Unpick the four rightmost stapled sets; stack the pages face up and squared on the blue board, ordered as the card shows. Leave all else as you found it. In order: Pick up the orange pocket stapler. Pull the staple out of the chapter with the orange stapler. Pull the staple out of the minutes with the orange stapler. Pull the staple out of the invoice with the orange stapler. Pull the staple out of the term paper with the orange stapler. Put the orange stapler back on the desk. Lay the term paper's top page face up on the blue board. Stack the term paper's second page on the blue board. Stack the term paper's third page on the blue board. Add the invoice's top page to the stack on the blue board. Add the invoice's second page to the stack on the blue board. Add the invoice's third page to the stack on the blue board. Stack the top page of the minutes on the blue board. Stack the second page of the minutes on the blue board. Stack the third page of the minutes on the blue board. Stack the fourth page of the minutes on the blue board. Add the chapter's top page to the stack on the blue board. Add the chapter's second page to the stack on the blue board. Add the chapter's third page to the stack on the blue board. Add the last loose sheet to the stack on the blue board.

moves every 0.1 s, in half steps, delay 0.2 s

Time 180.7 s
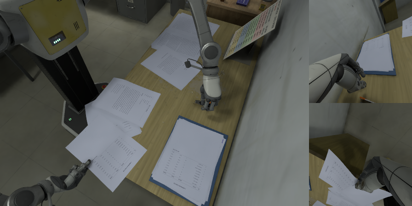C559 R430683286560510579493599492000t517543635i518559637m507547580r489544572e326617279 L552671348501600495481505598009t516462635i526437635m507437635r489456571e517577443

R504412512492502506500t502518494i503481493r500500497
R506408512492502508500t502518494m500500497r500500497e500434496 Le500506496
R507404514490502508500t502518494m500500497r500500497
R511400514490504508500t502517494m500500497r500500497
R517398513490508508500t502517494m500500497r500500497
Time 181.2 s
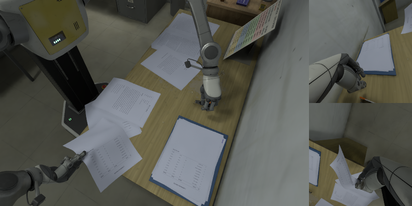C559 R432662289561521576487598484000t517543635i520559637m507547576r489544568e323599278 L552671348501600495481505598009t516462635i526437635m507437635r489456571e517577443

R527398513490512508500t502517494m500500497r500501497
R543406514492520506500t502517494m500500497r500501497
R559418514494528506500t502517494m500500497r500501497
R570436511496536504500t502517494m500501497r500501498
R574454509498538502500t502517494
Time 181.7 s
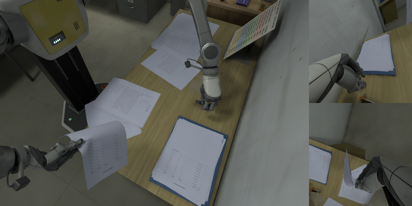C559 R438637291567532567477595477000t517543635i520559637m507547571r489545563e325586279 L552671348501600495481505598009t516462635i526437635m507437635r489456571e517577443

R574464509500538502500t502517494r500501499
R574468509498540502500t502517494m500501499
R576472511498540500500t502517494
R579476513500540498500t502517494
R581482513500540496500t502517494
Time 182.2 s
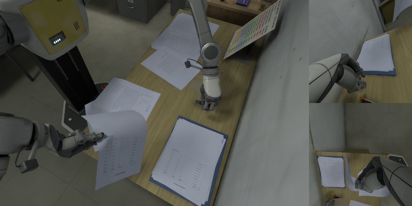C559 R458625292584536541468593485000t517543635i520559637m507548568r489546560e339585275 L552671348501600495481505598009t516462635i526437635m507437635r489456571e517577443

R585490513498540496500t502517494e592492494
R589498515498538494500t502517494
R591506514498538490500t502517494
R595516516498538488500t502517494
R597524516497538486500t502517494
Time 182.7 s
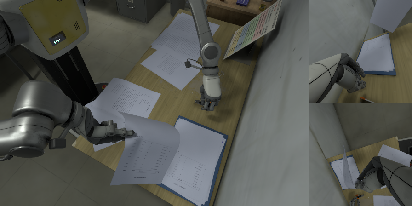C559 R481621293594533509467594495000t517543635i520559637m507549567r489546560e360584273 L552671348501600495481505598009t516462635i526437635m507437635r489456571e517577443

R597534520497536484500t502517494
R597542520495536482500t502518494
R599546520495536480500t502518494
R599550520495534480500t502518494
R599552520495534480500t502517494i501481493
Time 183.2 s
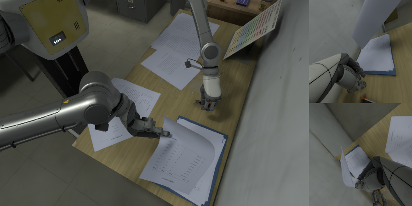C559 R507628296595520478480598502000t517543635i520559637m507549567r489546560e388588277 L552671348501600495481505598009t516462635i526437635m507437635r489456571e517577443

R593556520495532480500t502517494
R551574516498522488500t502518494
R504592512t502519493
R474602507500502502500t502519493e502554508
R468602509502500504500t502519493
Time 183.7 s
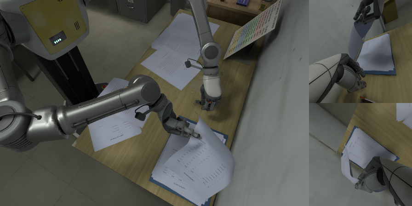C559 R530642299588504453497600502000t517542636i520558636m507549567r489546560e413600289 L553671348501600495481506598009t516462635i526437635m507437635r489456571e517576443

R470598513504500510500t502519493
R471594515507500514500t502519493
R468582513511500518500t502519493
R468570513513500522500t502519493
R470552513513500526500t502519493
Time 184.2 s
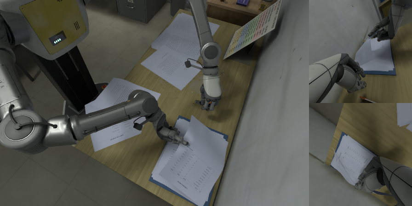C559 R524668302587510452491599505000t517542636i519557636m507549567r489546560e412613291 L552671348501600495481505598009t516462635i526437635m507437635r489456571e517576443

R472536513515500527500t502520493 L496498494
R476520511515500525500t502520493e508492504 L486498459
R480510509513500522500t502520493 L477498425
R486502505507500514500t502520493 L480498437
Rt502520493 L489496474
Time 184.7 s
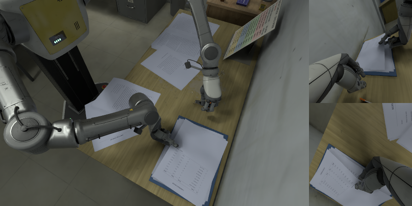C559 R517682306582534454470594517000t517541635i519557636m507549567r489546560e413616291 L552671345501600495481506598009t516462635i526437635m507437635r489456571e517577440

Rt502520493
Rt502520493
Rt502520493
Rt502520493
R498498498t502520493 L498500500
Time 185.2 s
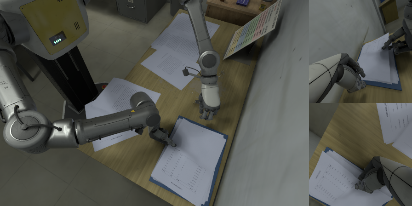C559 R515683306580541456464591519000t517541635i519557636m507549567r489546560e413615292 L549671337501600495481505598009t516462635i526437635m507437635r489456571e515577433

R498498498t502520493
Rt502520493
Rt502520493
Rt502520493 L498498500
Rt502520493
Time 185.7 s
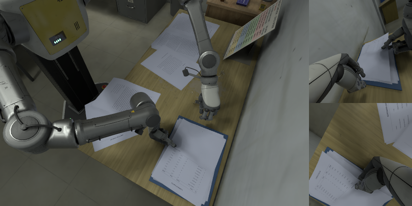C559 R515683306580541456464591519000t517541635i519557636m507549567r489546560e413615292 L549671337501600495481505598009t516462635i526437635m507437635r489456571e515578433

Rt502520493
Rt502520493
Rt502520493
Rt502520493
Rt502520493
Rt502520493
R502490500498498496500t502520493
R508474496496496488500t502520493
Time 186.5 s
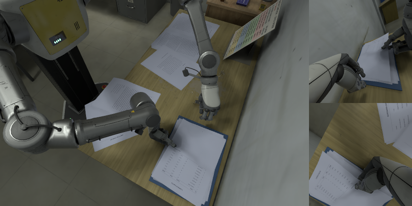C559 R515683306580541456464591519000t517541635i519557636m507549567r489546560e413615292 L549671336501600495481505598009t516462635i526437635m507437635r489456571e515578433

R512462494493496482500t502520493
R512460494491496482500t502520493
R514460495489496482500t502520493
R514458493489496480500t502520493
R514458493491496480500t502520493
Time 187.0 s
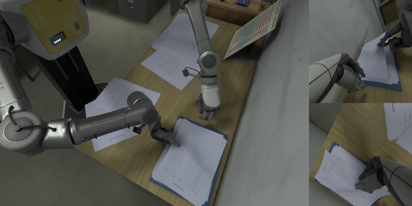C559 R518675305585529456475596513000t517542635i519557636m507549567r489546560e411613290 L549671336501600495481505598009t516462635i526437635m507437635r489456571e515578433

R514458493491496482500t502520493
R508488498t502520493
R496538502500500502500t502520493
R484572509507500516500t502520493
R476568511513500528500t502520493
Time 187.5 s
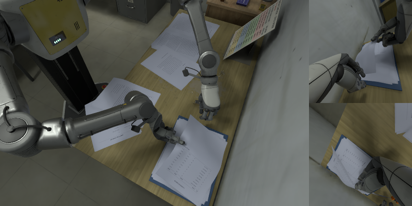C559 R522668303589515457487599506000t517542635i519557636m507549567r489546560e410611288 L549671336501600495481505598009t516462635i526437635m507437635r489456571e515578433

R472546513515500531500t502520493
R474524513513500528500t502520493
R482508511509498518500t502520493
Rt502520493
R496498500502500502500t502520493
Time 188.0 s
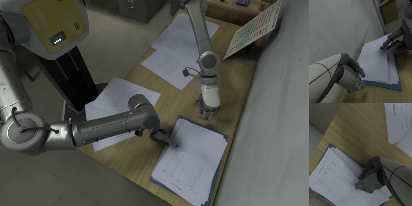C559 R516683306583538460465592516000t517541635i519557636m507549567r489546560e411616290 L549671336501600495481505598009t516462635i526437635m507437635r489456571e515578433

Rt502520493
Rt502520493
Rt502520493
Rt502520493
R504480498500500502500t502520493e510486504
R516448493500498504500t502520493
R526420489500494504500t502520493
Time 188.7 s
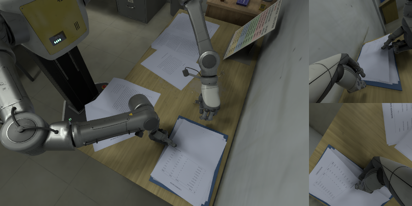C559 R515683306583540461464591518000t517541635i519557636m507549567r489546560e411615290 L549671336501600495481505598009t516462635i526437635m507437635r489456571e515578433

R528412487502494504500t502520493
R520450489500496498500t502520493
R506518496496498488500t502520493
R488568504493500484500t502520493
R474578511496500488500t502520493
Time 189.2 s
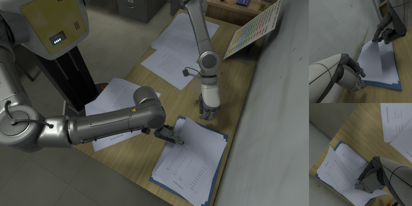C559 R521667303583543464461591517000t517541635i519557636m507549567r489546560e414607290 L549671336501600495481505598009t516462635i526437635m507437635r489456571e515578433

R470558513498500496500t502520493
R472534513502500508500t502520493
R480514511504500512500t502520493
Rt502520493
Rt502520493
